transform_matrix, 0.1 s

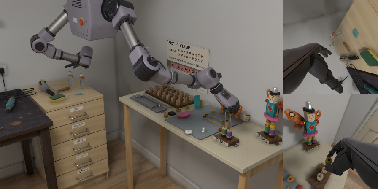R 396 -629 971, 31 14 -94, 24 -97 -7, 9, tips 15 29 124, 22 62 126, 5 44 66, -12 42 59, -27 39 54. L 23 483 1012, -69 59 -42, -71 -66 24, 96, tips 15 12 123, 26 -105 124, 5 -106 125, -16 -106 122, -40 -102 103. Base. Camera -752 -1592 1643, 51 78 -37, 83 -56 -3
right matrix: 0.918 0.242 0.314 0.396 0.206 -0.968 0.144 -0.629 0.339 -0.068 -0.939 0.971; gripper: 0.009; thumb: 0.015 0.029 0.124; index: 0.022 0.062 0.126; middle: 0.005 0.044 0.066; ring: -0.012 0.042 0.059; little: -0.027 0.039 0.054
left matrix: 0.136 -0.713 -0.687 0.023 -0.468 -0.658 0.590 0.483 -0.873 0.241 -0.423 1.012; gripper: 0.096; thumb: 0.015 0.012 0.123; index: 0.026 -0.105 0.124; middle: 0.005 -0.106 0.125; ring: -0.016 -0.106 0.122; little: -0.040 -0.102 0.103
base: 0.000 0.000 0.000

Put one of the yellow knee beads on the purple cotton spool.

right matrix: 0.918 0.241 0.314 0.395 0.206 -0.968 0.143 -0.629 0.338 -0.067 -0.939 0.952; gripper: 0.000; thumb: 0.016 0.035 0.123; index: 0.021 0.056 0.124; ring: -0.012 0.042 0.058; little: -0.028 0.039 0.053
left matrix: 0.136 -0.713 -0.688 0.023 -0.468 -0.658 0.590 0.484 -0.873 0.242 -0.423 1.012
